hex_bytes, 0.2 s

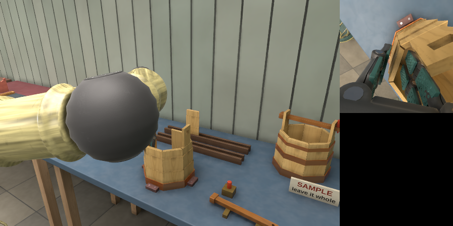R -97 420 767, 0 100 0, 98 0 20, 29. Camera 563, -1 37 93, 100 3 0

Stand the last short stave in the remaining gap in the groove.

7F9805739800800800BCA
